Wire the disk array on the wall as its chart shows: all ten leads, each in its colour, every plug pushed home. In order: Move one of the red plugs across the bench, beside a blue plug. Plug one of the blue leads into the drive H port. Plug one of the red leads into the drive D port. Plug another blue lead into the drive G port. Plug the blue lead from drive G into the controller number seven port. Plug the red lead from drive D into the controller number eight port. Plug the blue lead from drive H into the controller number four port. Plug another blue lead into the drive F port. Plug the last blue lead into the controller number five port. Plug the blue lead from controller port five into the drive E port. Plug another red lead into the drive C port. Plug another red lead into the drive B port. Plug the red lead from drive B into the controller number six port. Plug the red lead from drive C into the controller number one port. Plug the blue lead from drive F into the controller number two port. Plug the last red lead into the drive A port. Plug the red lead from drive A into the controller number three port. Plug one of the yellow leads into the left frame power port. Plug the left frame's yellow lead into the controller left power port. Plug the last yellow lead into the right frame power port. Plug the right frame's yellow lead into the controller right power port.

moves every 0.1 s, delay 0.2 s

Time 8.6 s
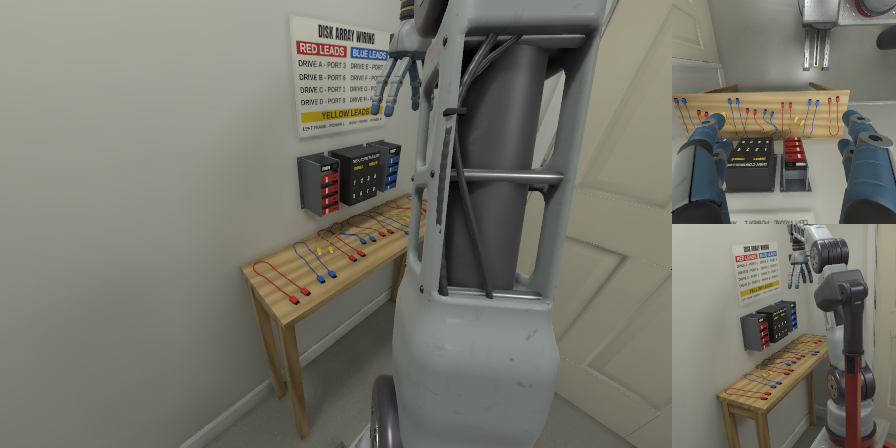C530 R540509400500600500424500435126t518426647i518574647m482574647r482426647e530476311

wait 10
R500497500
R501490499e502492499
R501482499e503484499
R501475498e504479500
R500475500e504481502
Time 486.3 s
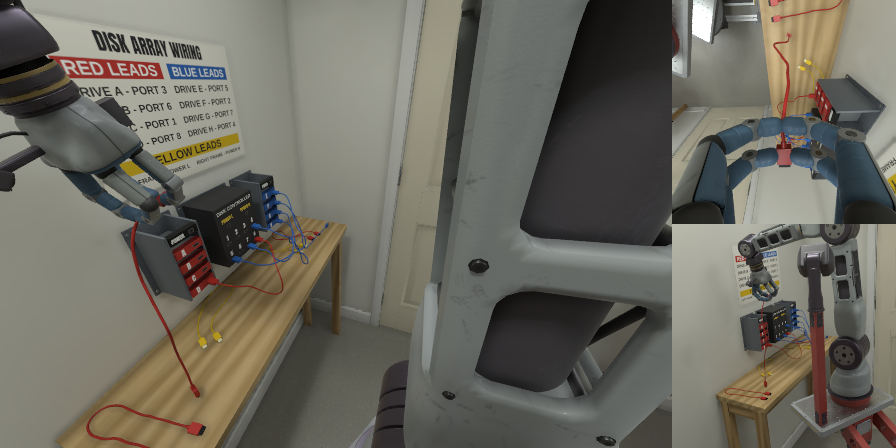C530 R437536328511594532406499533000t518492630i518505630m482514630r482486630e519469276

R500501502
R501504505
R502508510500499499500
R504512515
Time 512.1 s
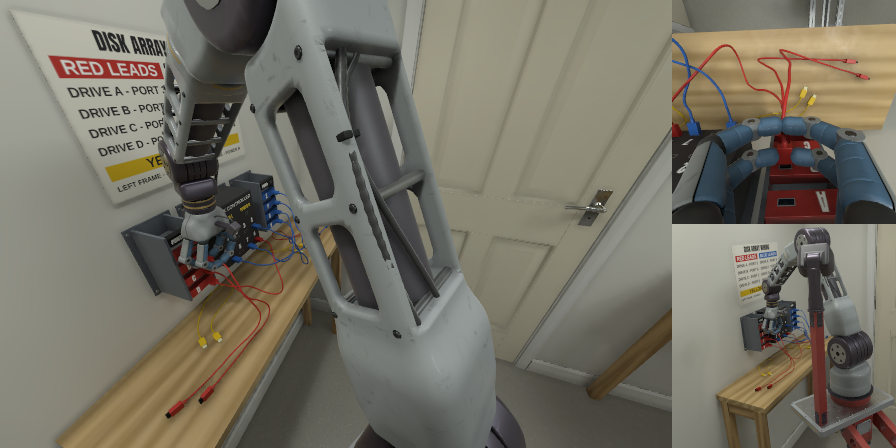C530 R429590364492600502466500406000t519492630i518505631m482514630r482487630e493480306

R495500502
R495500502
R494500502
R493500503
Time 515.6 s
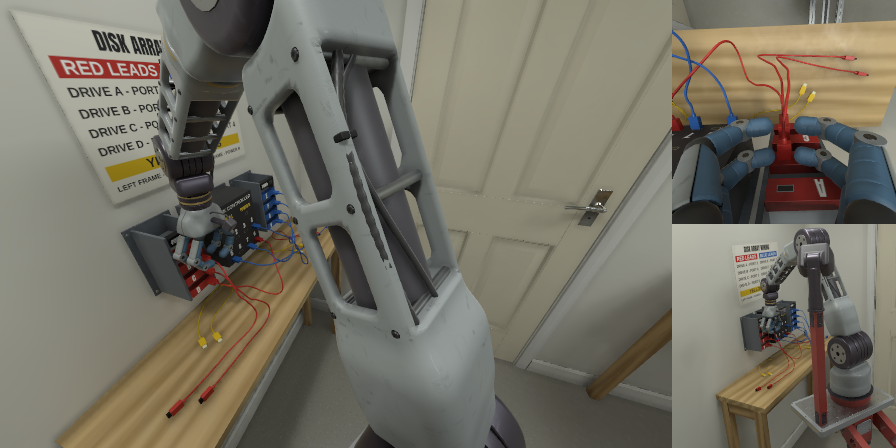C530 R428586365492600502466500406021t518482631i518518631m482518631r482482630e493480305

R504494499
hold
hold
hold
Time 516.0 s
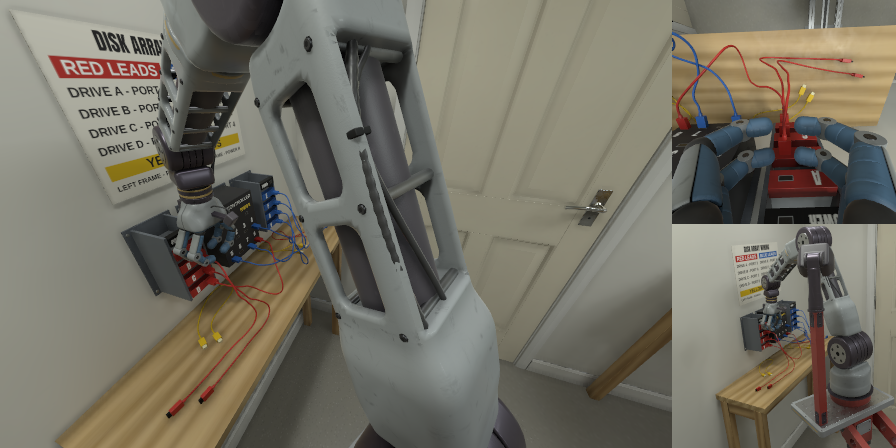C530 R429584364492600502466500406021t518482631i518518631m482518631r482482630e495478304

hold
R506499498
R514498494
R528496488500497500500
R538496482500494500500
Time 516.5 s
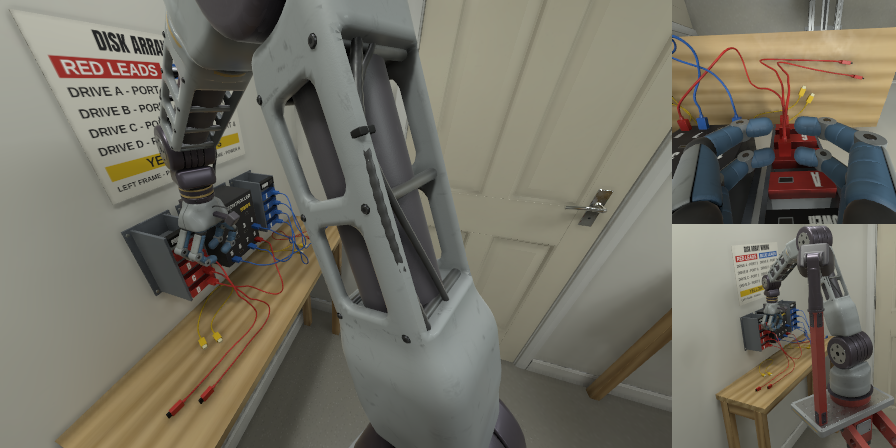C530 R432584363492600502466500406021t518482631i518518631m482518631r482482630e497478303

R546496474500490499500
R546499467500487498500
R540502458500485498500
R531506452499485497500
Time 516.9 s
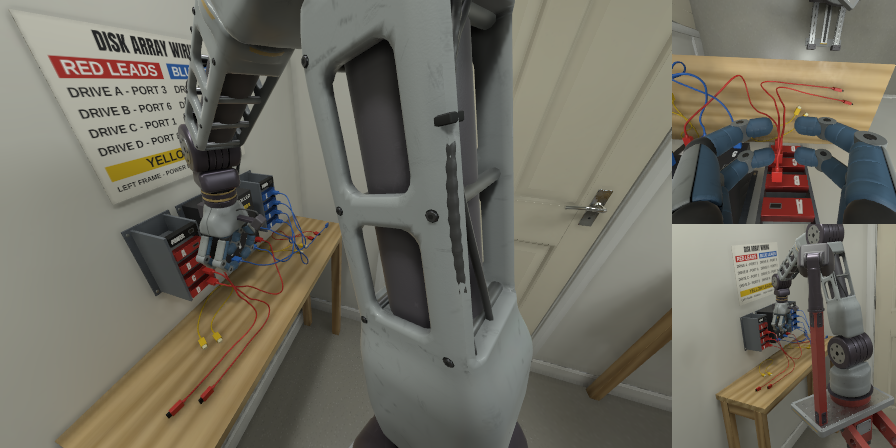C530 R449583353493600502478500402021t518482631i518518631m482518631r482482630e509472292

R518514450499484496500
R507523451500484495500
R497534455500484494500
R490540459500484493500
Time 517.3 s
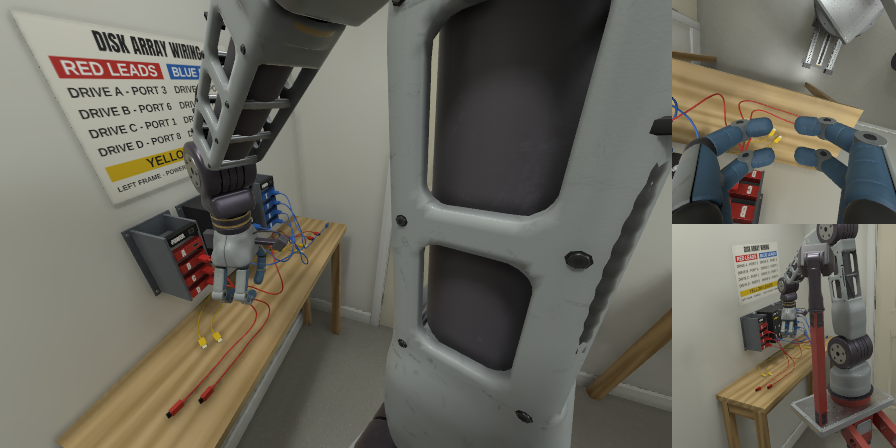C530 R458588333497600501501501400021t518482631i518518631m482518631r482482630e517470282

R482544464500484493500
R475542467501484493500
R465540474502484492500
R456536479502484492500
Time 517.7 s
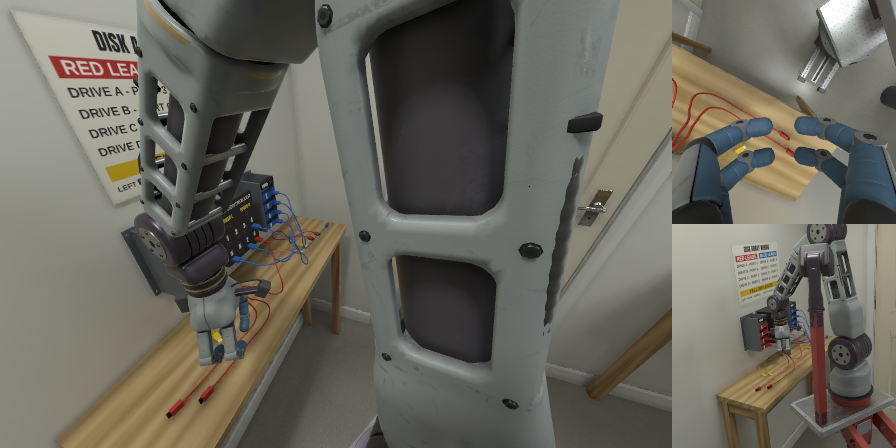C530 R451605317507600502524501403021t518482631i518518631m482518631r482482630e503472286

R449533484503484492500
R446532486504484491500
R444532486505485491500
R447532486505486492500
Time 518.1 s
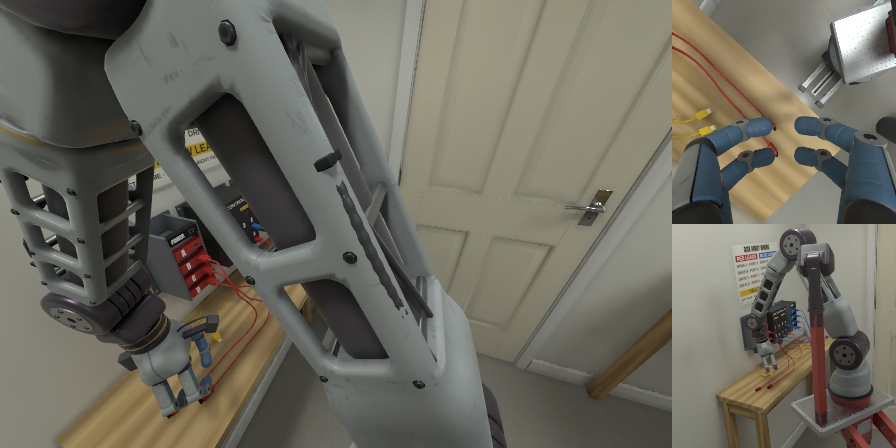C530 R432620310519598510546500411021t518482631i518518631m482518631r482482630e475483288

R456532488504488494500
R466531490503491496500
R479524493502494498500
R489517495
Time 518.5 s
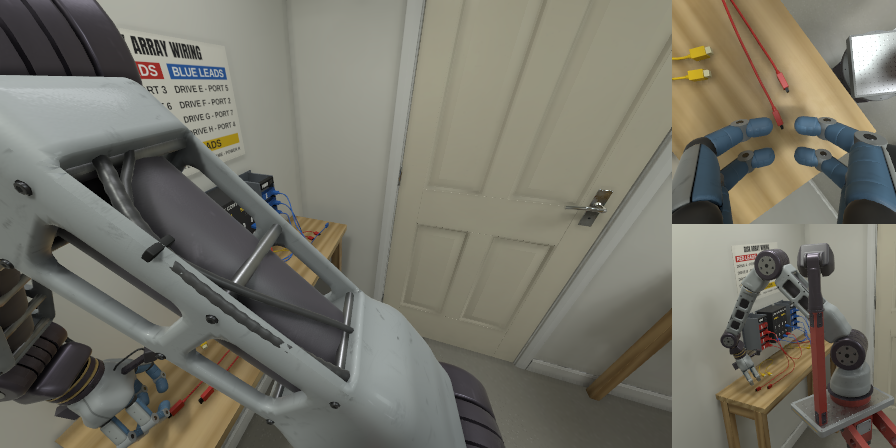C530 R413633306527594520560500420021t518482631i518518631m482518631r482482630e454498284

R496508498
hold
hold
hold
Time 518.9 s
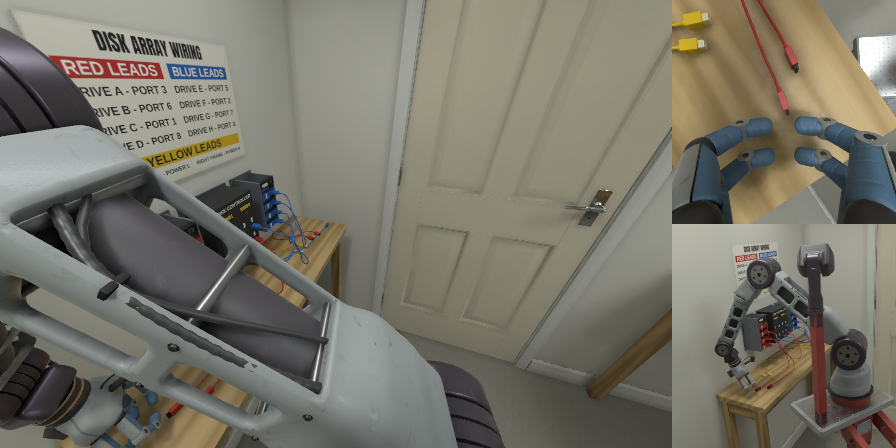C530 R410637304527594521562500422021t518482631i518518631m482518631r482482630e450502283

hold
R505501504500495500500
R510503509501490500500
R517506515501483500500
R522508520500479499500
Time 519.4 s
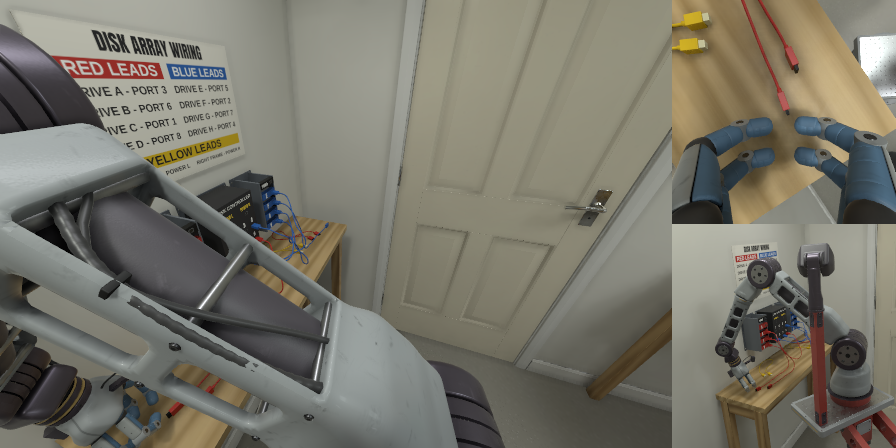C530 R412637305526594522566500425021t518482631i518518631m482518631r482482630e451501284

R521509519500481499500
R515510515500487500500
R509509509
R504506505500498500500
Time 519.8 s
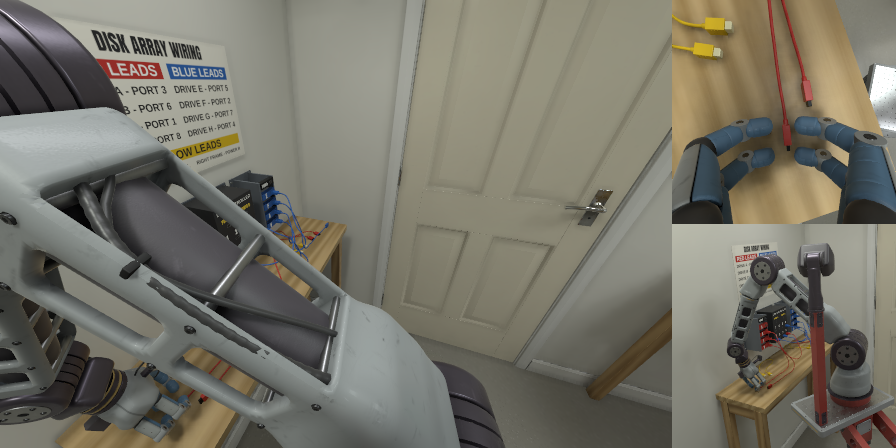C530 R419641313520594528583500444021t518482631i518518631m482518631r482482630e453500287

R501503501
hold
hold
hold
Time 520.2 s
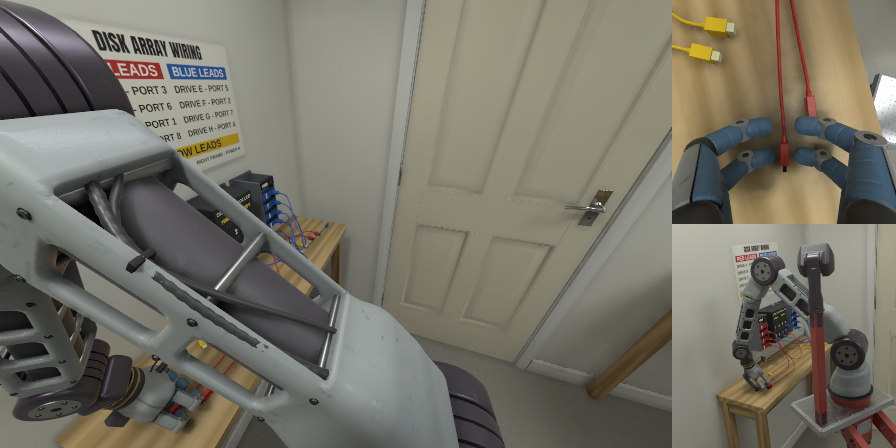C530 R421643315518594529585500447021t518482631i518518631m482518631r482482630e452500288

Rt500504499i500497500m500497500r500503500
Rt500505499i500495500m500495500r500505500
Rt500505500i500495500m500495500
Rt500503500i500495500m500495500r500505500
Rt500503500i500495500m500495500r500505500
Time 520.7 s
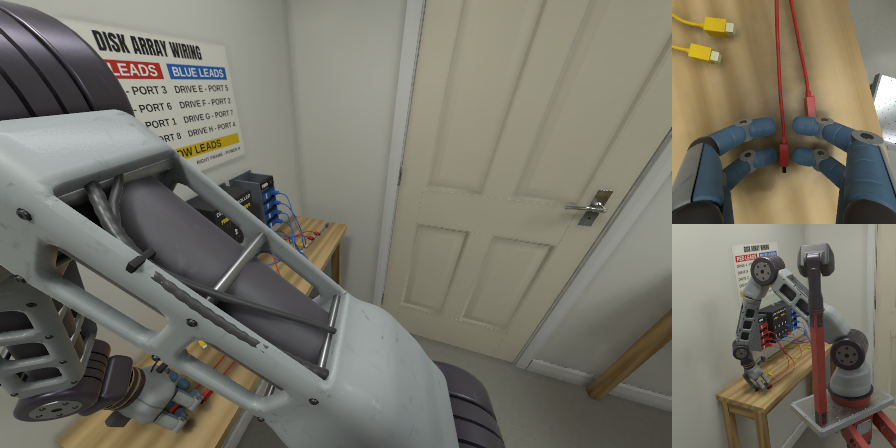C530 R421643315519594529585500447012t518486630i518514631m482514631r482486630e452500288

Rt500503500i500495500m500495500r500505500
Rt500503500i500495500m500498500r500501500
Rt500504500i500495500m500500499r500499500
Rt500504500i500495500m500500499
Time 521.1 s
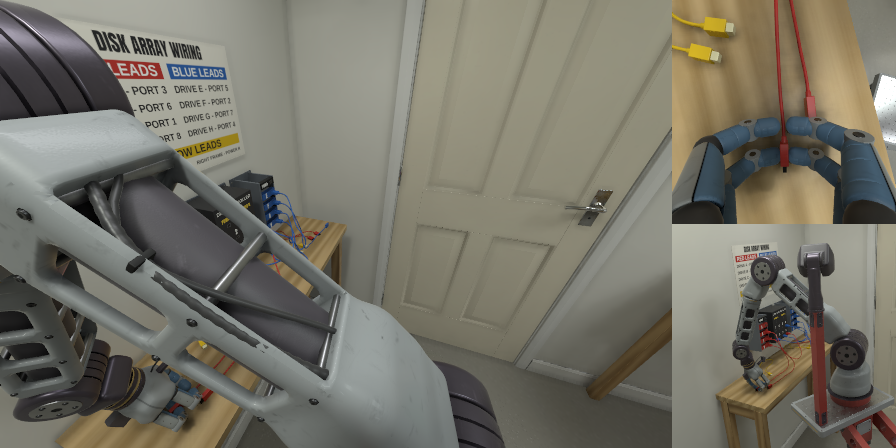C530 R421643315519594529585500447003t518490631i518509631m482511631r482489631e452500288

Rt500504500
R498499501500502500500t500500499i500497498m500497499r500503498
R496497502500505501500t500501498m500496498r500504498
R491496504498509502500i500496497m500495498r500505498
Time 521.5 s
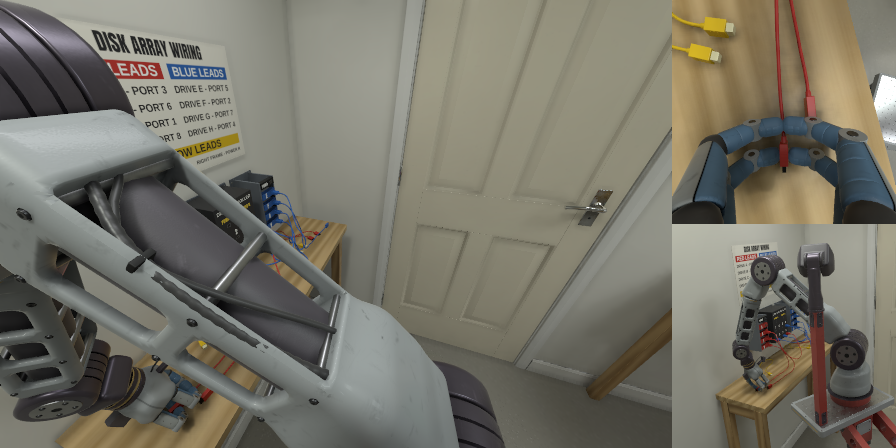C530 R420643315519594529584500445000t518492631i518506631m482511630r482488631e452500288

R486496506495515504500
R485500508492517507500
R487504507490515510500
R491506505491511509500
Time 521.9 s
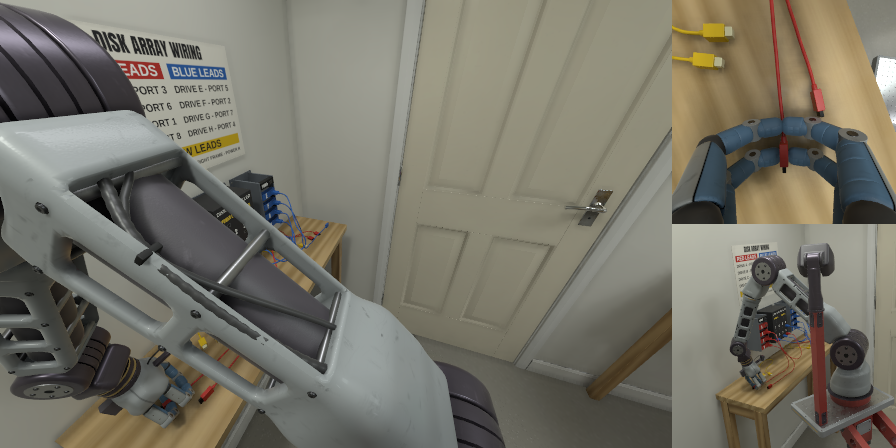C530 R416642317518596520573501431000t518492630i518505630m482510630r482489631e453501292

R495506503493506507500
R498504501
hold
hold
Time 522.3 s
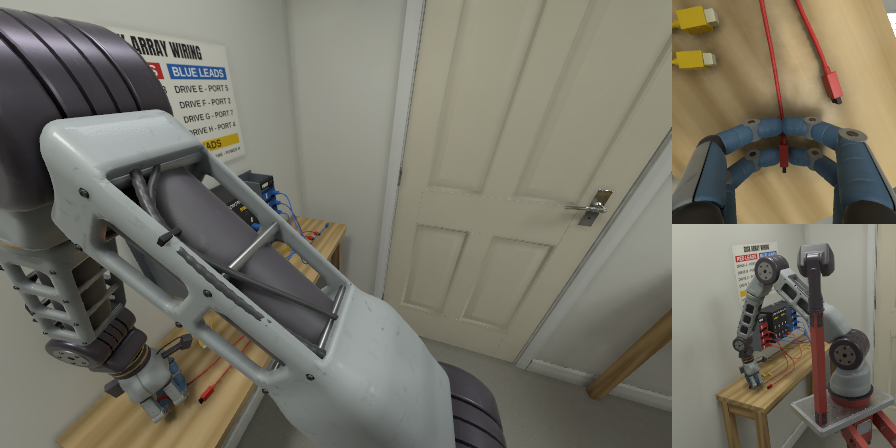C530 R413644318510599509565500424000t518492630i518505630m482510630r482489631e454501297

hold
hold
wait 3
R500501499
hold
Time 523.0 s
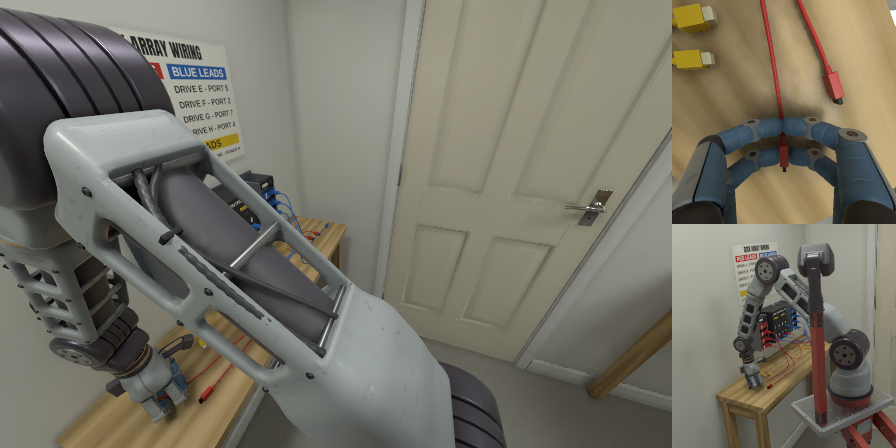C530 R413644318509599509565500424000t518492630i518505630m482510630r482489631e454501297

hold
Rt500508496i500489493m500487493r500513493
Rt500514490i500480485m500478485r500522485
Rt500517487i500477480m500474480r500526480
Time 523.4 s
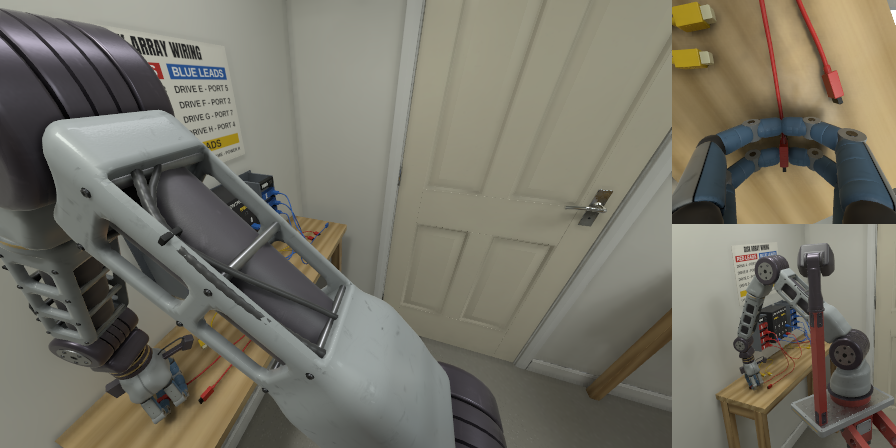C530 R413644318509599509565500424000t518493630i518503629m482510630r482490630e454501297

Ri500476480
Rt501516488
hold
hold
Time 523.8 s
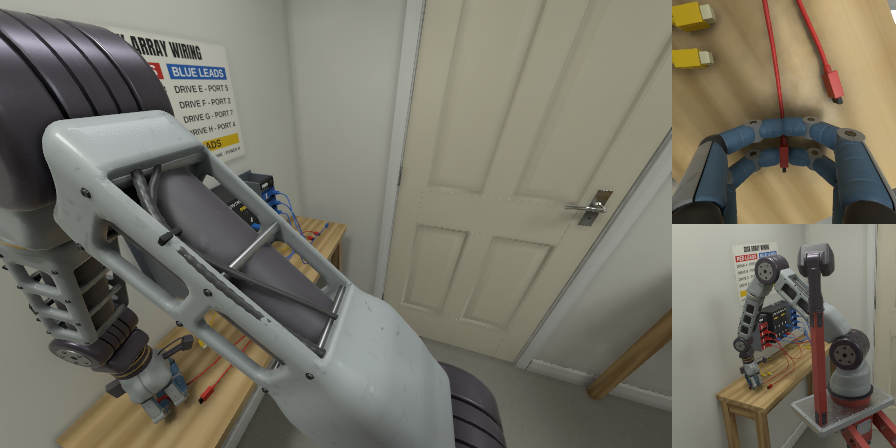C530 R413644318509599509565500424000t518494629i518504629m482510630r482490630e454501297

Rt500511492i500482486m500479485r500522485
Rt500500497i500497495m500493494r500508494
Rt500490502i500511501m500505500r500495500
Rt500488502i500514501m500509500r500492500
Rt499491502i500512503m500509501r500491501
Rr500495501
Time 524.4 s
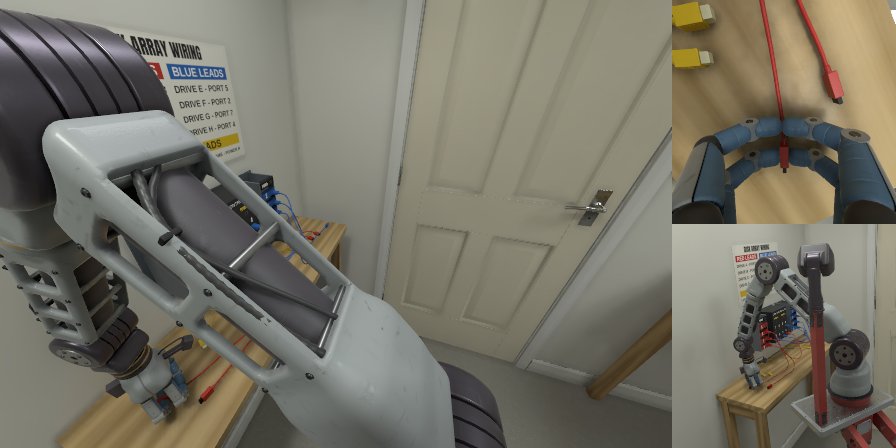C530 R413644318509599509565500424010t519486630i518511629m482513630r482486630e454501297

Rt500499500m500501501
Ri500501500r500501500
R500496499m500499500r500501500
R499491499
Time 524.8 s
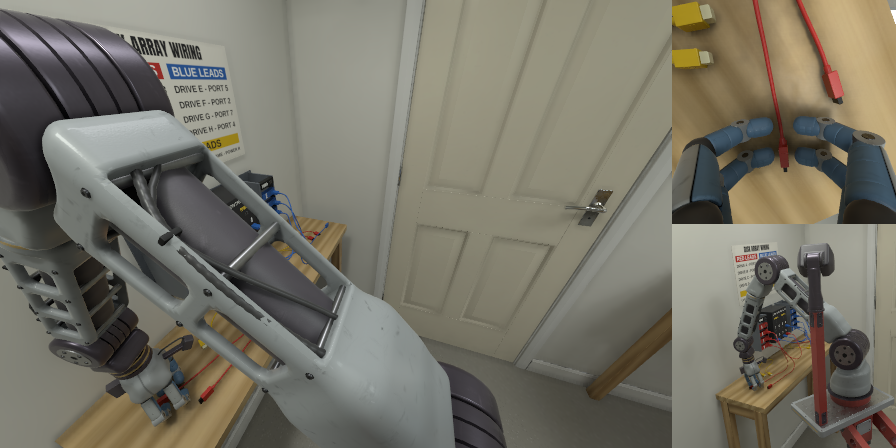C530 R413644318509599509565500424020t518482631i518517631m482518631r482481631e454501297

R494487494499500501500
R487487489498500502500
R481489484498500502500
R478492482498500502500
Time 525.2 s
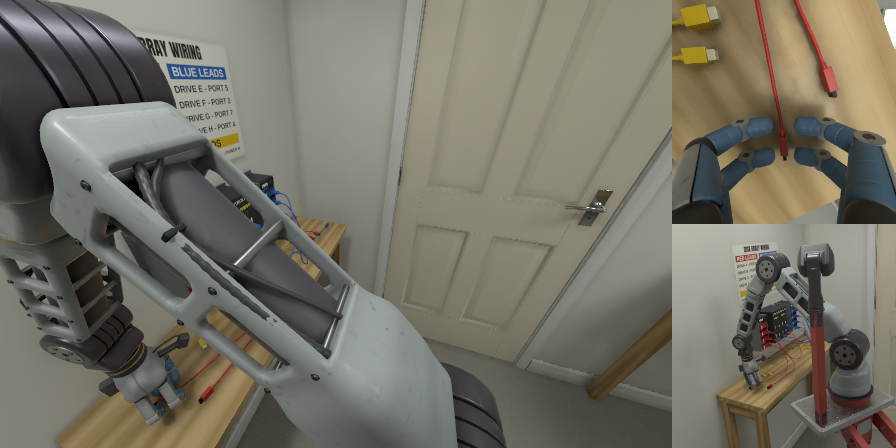C530 R411640315508599507565500424020t519482631i518518631m482518631r482482631e456499295

R481495483498500502500
R487497487498500502500
R493499493
hold
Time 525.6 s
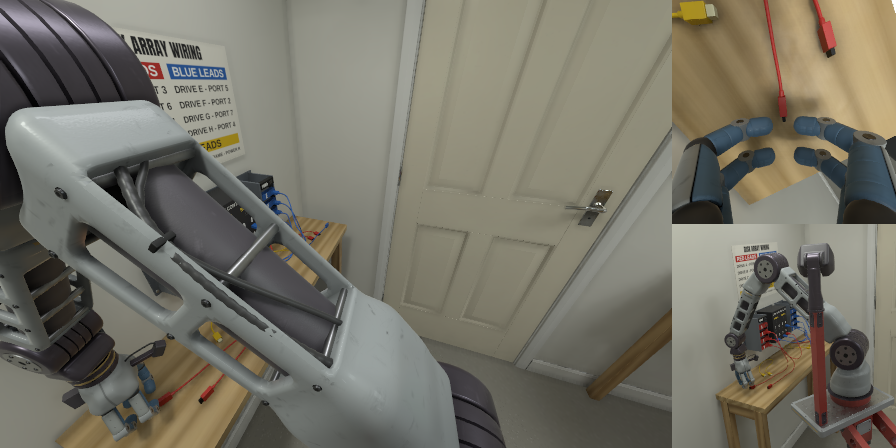C530 R403637308505600505565500424020t519482631i518518631m482518631r482482631e454499291

R499500500
hold
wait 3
R507502503503499502500t500503500i500497500m500497500r500503500
R515504507506498505500t500501500i500499500m500499500r500501500
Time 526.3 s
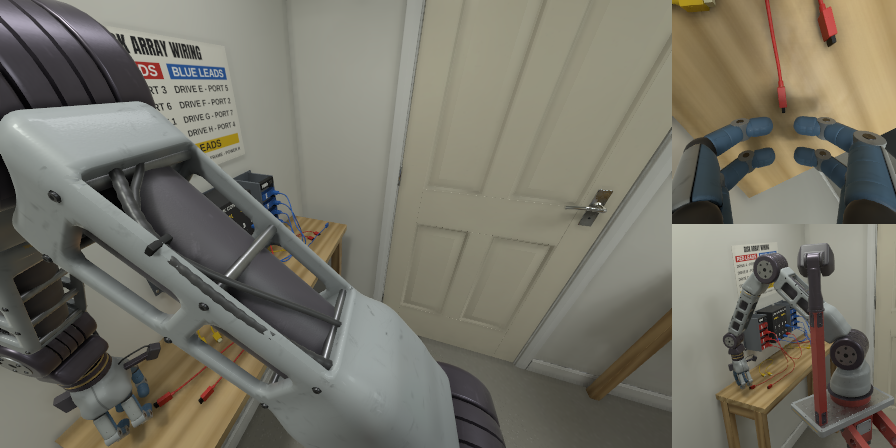C530 R402637308505600504565500424020t519482631i518518631m482518631r482482631e454499291

R521504509508497507500t500505497i500492496m500492496r500508496
R523505511510496509500t500501500i500499500m500499500r500501500
R522505509509496509500
R518504506507497507500t500506497i500491496m500491496r500509496
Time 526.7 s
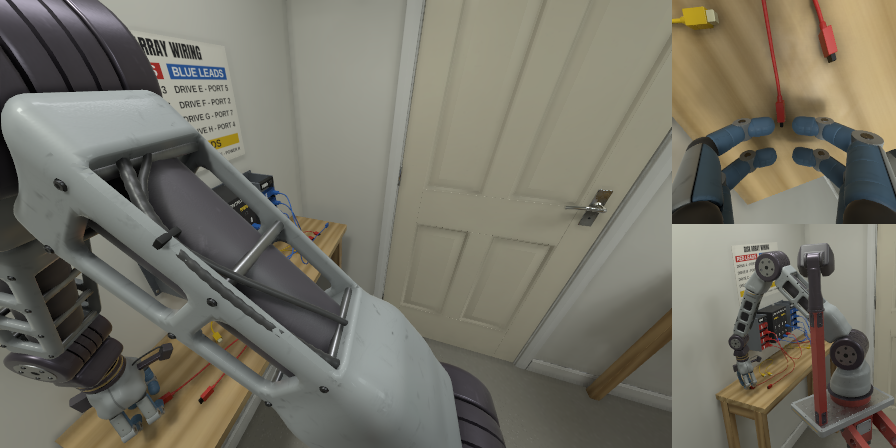C530 R409639312496599515568514428011t519486629i518513629m482513629r482487629e458495290

R515503505506498505500t500500501i500500501m500500501r500500501
R512504505505499504500t500501500i500497500m500498500r500503500
R509506505503499503500t500499502i500504503m500503503r500496503
R504506504
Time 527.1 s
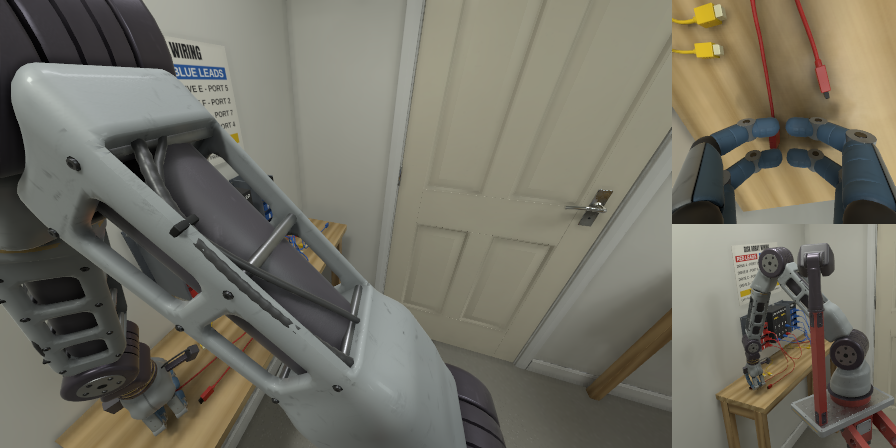C530 R415641314487597523568525432007t519488629i518510629m482511629r482490629e460493290

R501505503i500502501r500498501
R499502502m500501500
R498501502501500501500
R498501502
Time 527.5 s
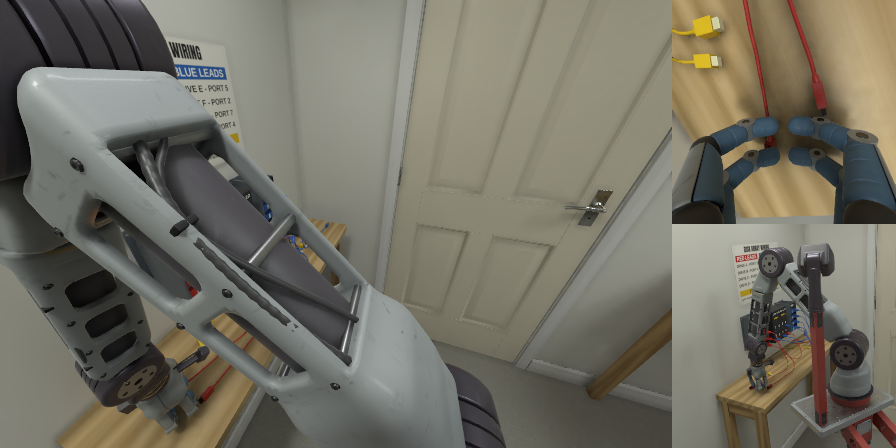C530 R417643316485596524568528432009t519487631i518513631m482512631r482488630e460494291

R498500502
R498500502r500498502
R497500503
Rr500497502
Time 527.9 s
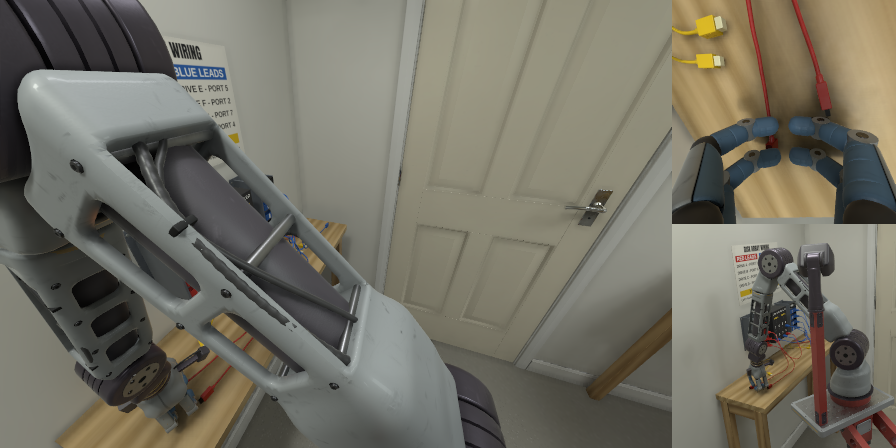C530 R416642316484595525568529433009t519487631i518513631m482513630r482488629e460494291

R498501503
R498501502r500497502
R498501503500501500500r500498502
R498501502r500501500
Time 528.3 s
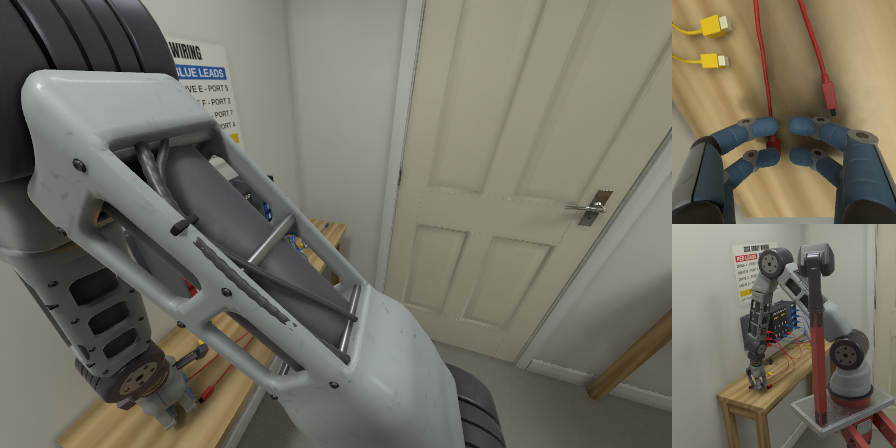C530 R415642317484595525568529433009t519487631i518513631m482513630r482486631e459495292

R498500502500501500500
R498500502500502500500
R498500503r500501499
R497501503500502499500
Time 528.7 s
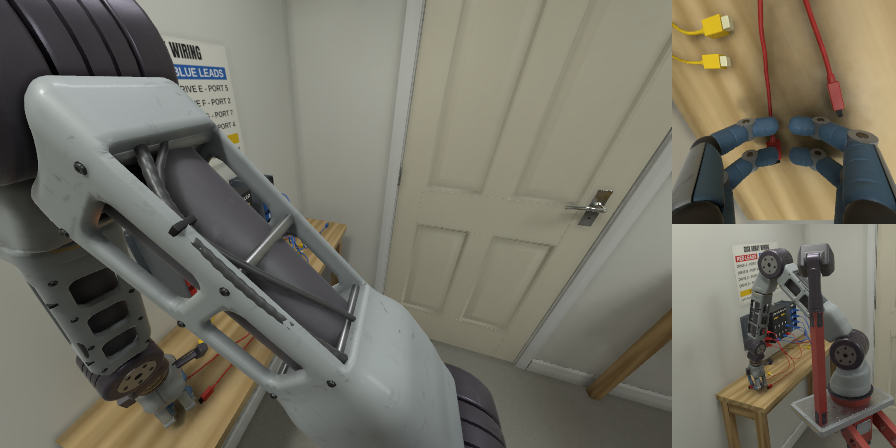C530 R414642318484595525567529432009t519487631i518513631m482513630r482486631e459495292

R497501503500503499500
R497501503499504499500
R498502503497503498500
R498503503496503496500
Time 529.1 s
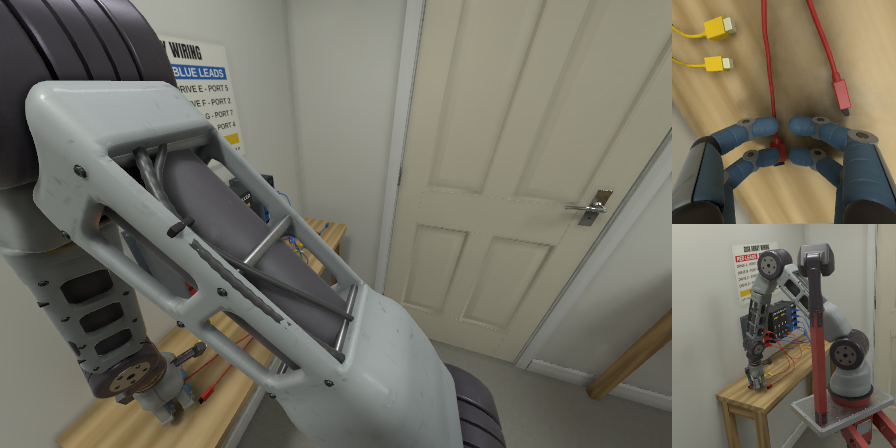C530 R413643319486596526565528429009t519487631i518513631m482513630r482487630e458496293

R497503503495502495500
R498503502494502495500
R499502501495501496500
R500502500497501498500
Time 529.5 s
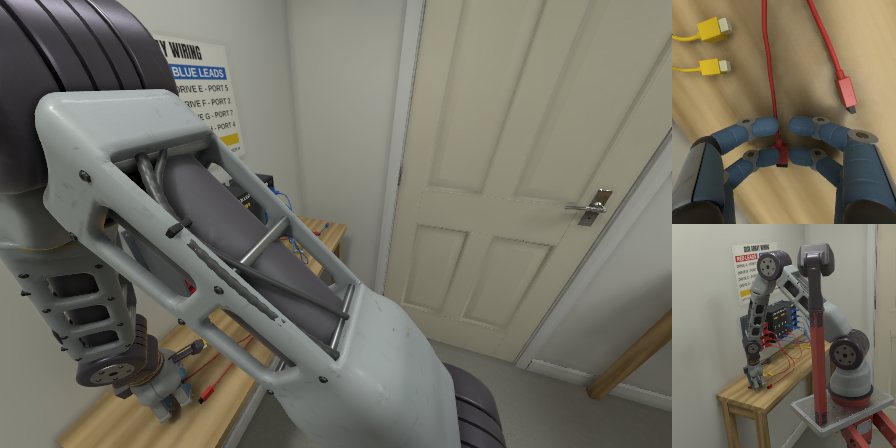C530 R412644320492598520563520425009t519487631i518513631m482513630r482488630e457498295

R500502500r500499502
Rr500498502
Rr500498503
hold
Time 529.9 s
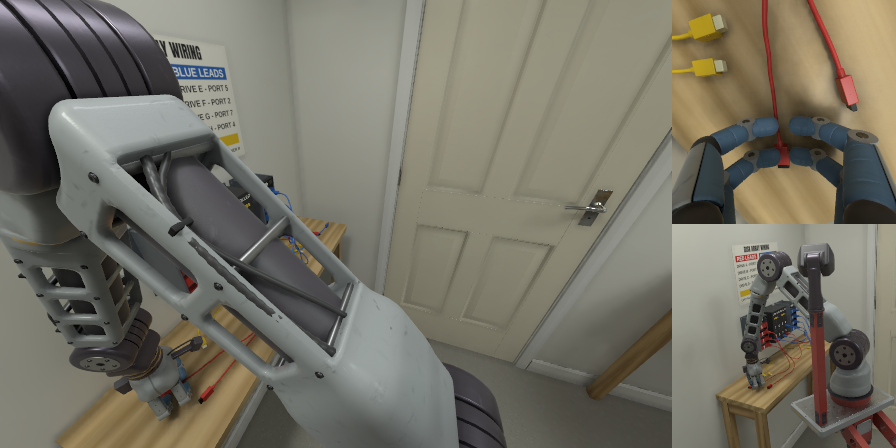C530 R412644320495599516562516424009t519487631i518513631m482513630r482488629e457498296

Rr500497504
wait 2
R500502500r500496504
R499503501
R498503501500499499500
R497503502500498499500r500495505
R497503503500498499500
R496503503501498499500r500493506
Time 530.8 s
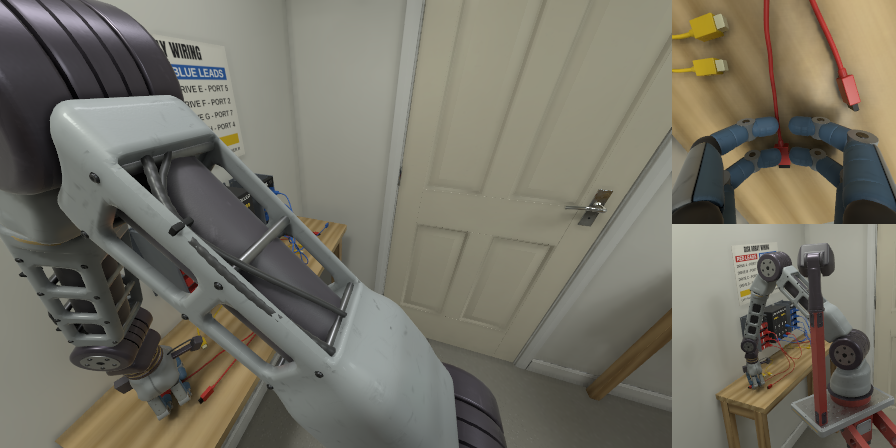C530 R412644321495599516563516424009t519487631i518513631m482513630r482489629e456498297

R496503503501497500500
R496503503r500492506
R496503504500498499500m500498500
R495503504500497499500r500492506
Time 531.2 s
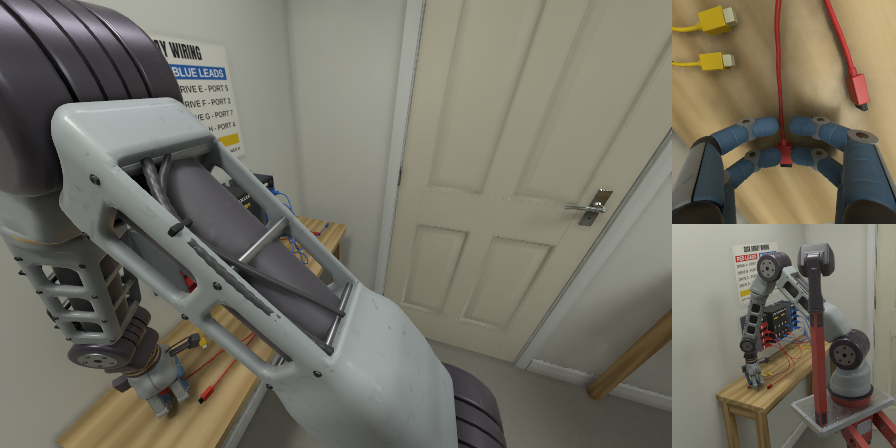C530 R410644322494599516566516427009t519487631i518513631m482515631r482489629e456499297

R496503503m500497499
R497503503501498499500r500493506
R497503503501498499500m500497499
R497504502m500496499
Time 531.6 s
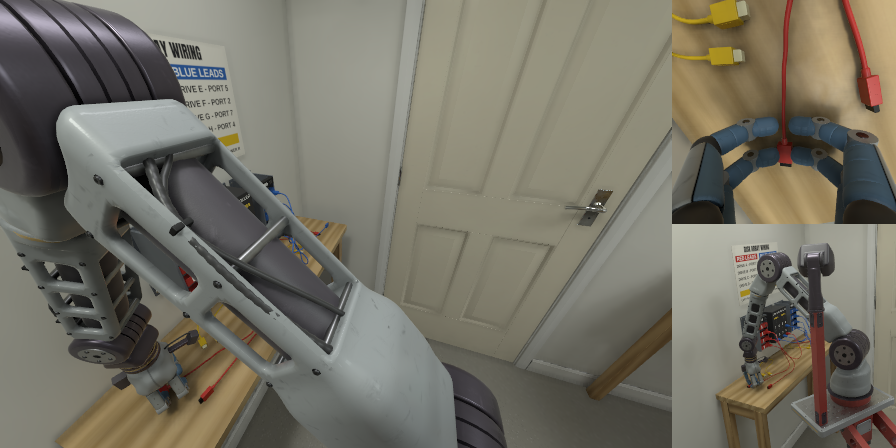C530 R409644323494599515568516429009t519487631i518513631m482514631r482486631e456499298

R498502501m500499500r500502499
Rr500505496
Rr500506495
Rr500506496
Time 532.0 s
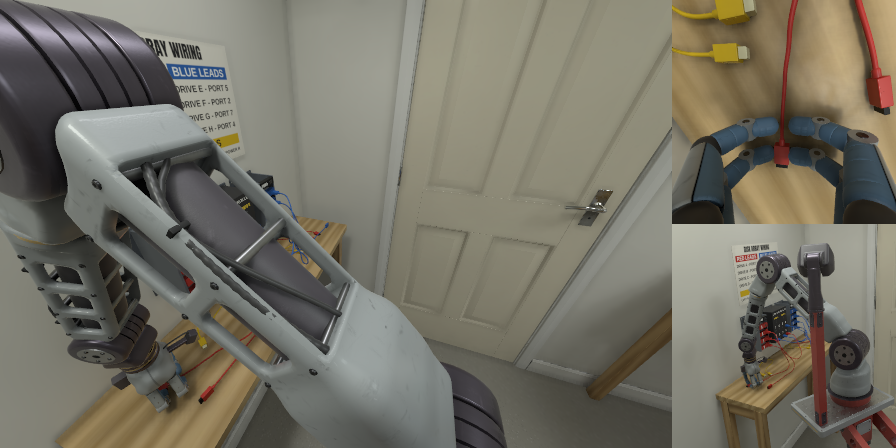C530 R408645323494599516570516430009t519487631i518513631m482512630r482482635e455500298

Rr500505496
Rr500505497
R501501500497499500500t500498500i500502500m500500499r500504497
R501502501493499499500
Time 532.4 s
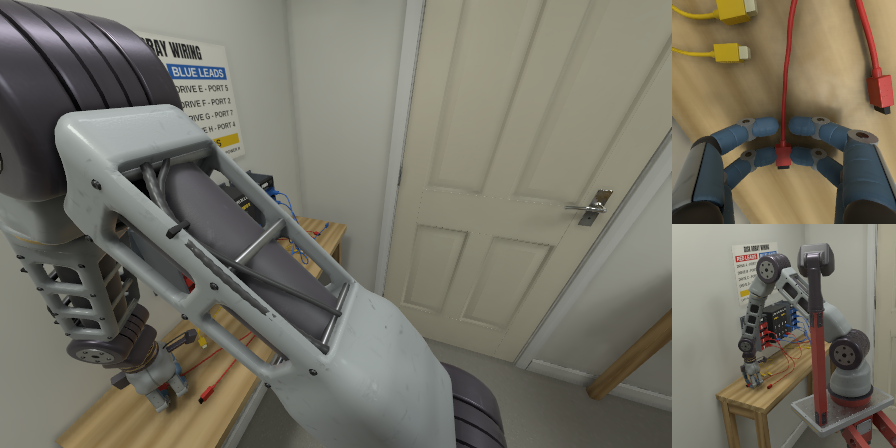C530 R408645323494599516569516430009t519487631i518513631m482514631r482485631e455500298

R500503502490499499500
R499503501488499500500
R500503501489499500500
R500503501491500500500
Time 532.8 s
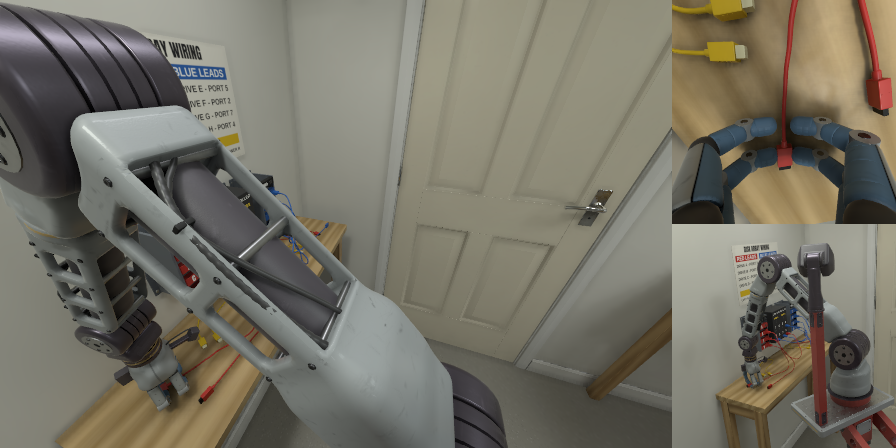C530 R408645323495600506570508429013t519486631i518514631m482516630r482486630e456501302

R500502500494500500500m500498500
Rm500497500
hold
Rm500497499
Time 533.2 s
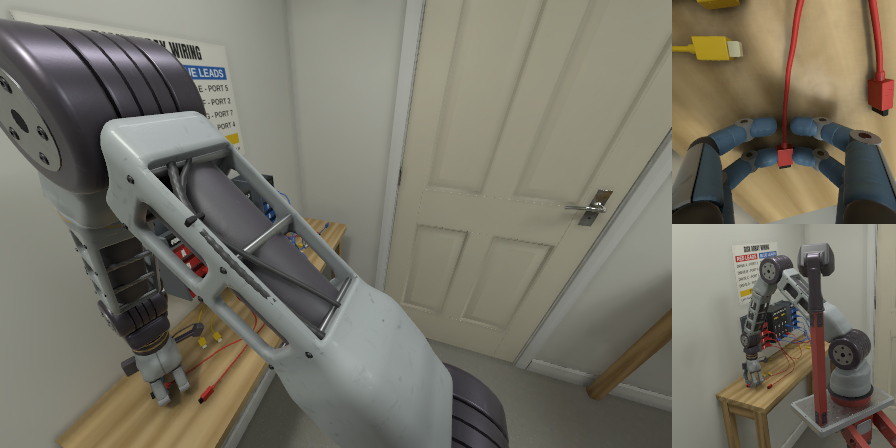C530 R408646323495600495571500429012t519486630i518514630m482516631r482486630e456502306

Ri500501501m500497499r500503499
hold
Rt499499501m500496498
Ri500501502r500502500
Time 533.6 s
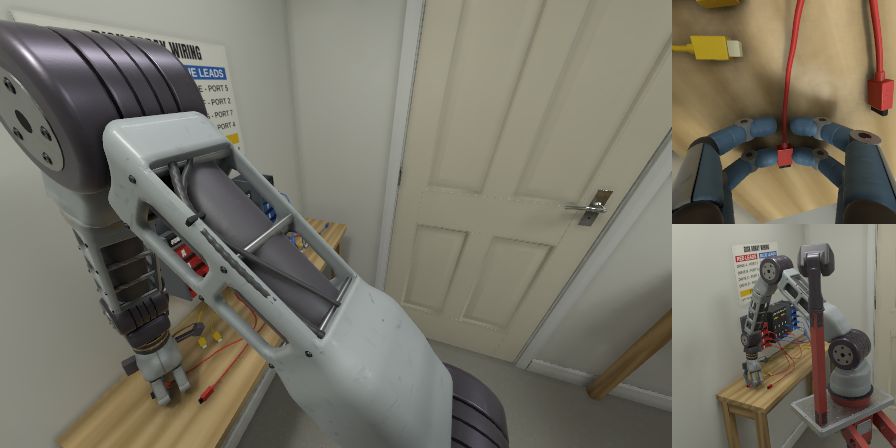C530 R408646323495600494571500429012t519486630i518514630m482516631r482486630e456502306

Rt500499502
Rt500499502
Rr500503499
hold
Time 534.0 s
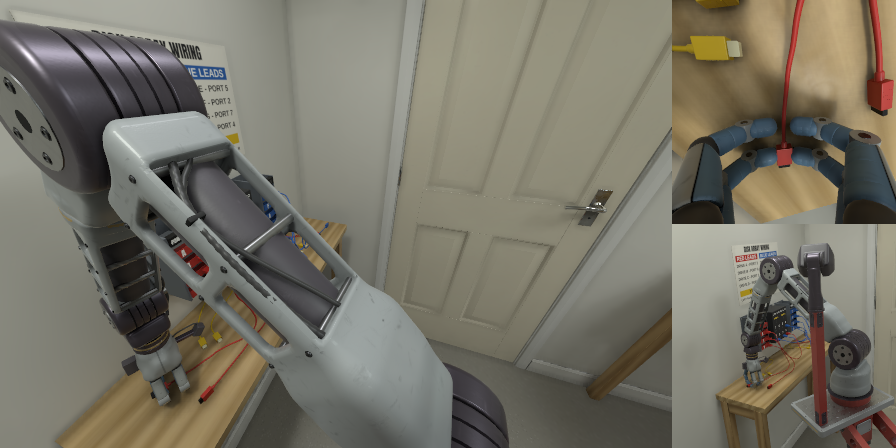C530 R408646323495600494571500429012t518486630i518514630m482515631r482485631e456502306

hold
R500502500499500501500i500502502
Rt500500501i500499501m500498499r500502499
Rt500504501i500495501m500499500r500501500
Rt500504500i500495500
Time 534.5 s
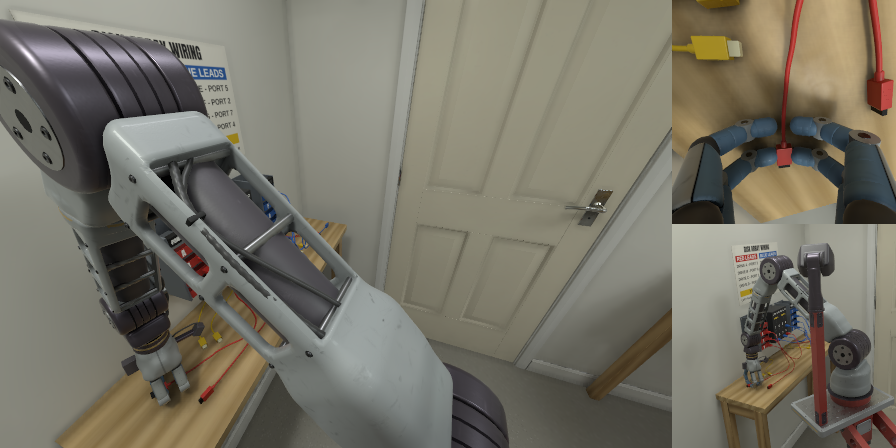C530 R408645323494600494571500429012t518486630i518514630m482515631r482485631e456502306

Rt500504500i500495500m500499500
Rt500503500i500495500
hold
Rt500503500i500496500m500500499r500501499
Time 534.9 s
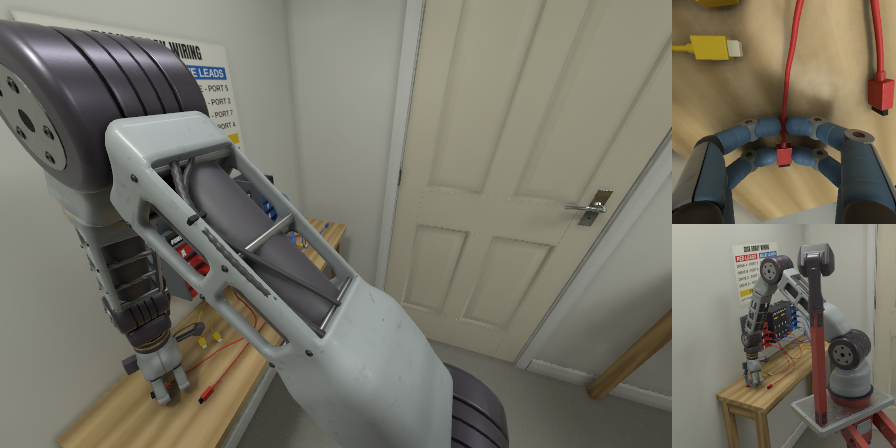C530 R408646323494600494571500429002t518491630i518509630m482515631r482485631e456502306

Ri500495500
Rt500503500
Rt500502498i500495497m500494497r500506497
Rt500509494i500485490m500484491r500516491
